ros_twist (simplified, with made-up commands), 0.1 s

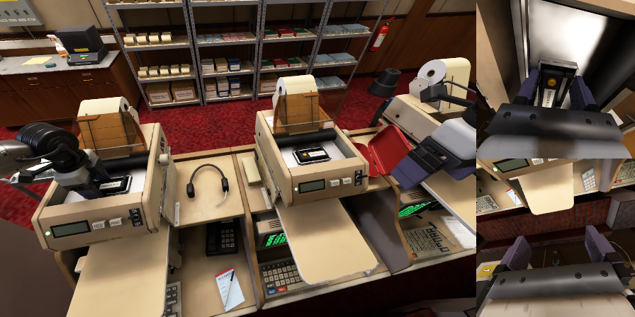R 351 -380 404, 0 0 -100, 0 -100 0, 94. L 587 336 216, 0 1 -100, 100 0 0, 55. Base. Camera 237 -15 650, 65 -13 -75, -19 -98 0

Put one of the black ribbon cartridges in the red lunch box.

right_twist: {linear: {x: 0.000, y: 0.000, z: 0.000}, angular: {x: 0.00, y: 0.00, z: 0.00}}
right_gripper: {position: 0.094}
left_twist: {linear: {x: 0.003, y: 0.001, z: 0.004}, angular: {x: 0.00, y: 0.00, z: 0.00}}
left_gripper: {position: 0.039}
cmd_vel: {linear: {x: 0.000, y: 0.000}, angular: {z: 0.00}}
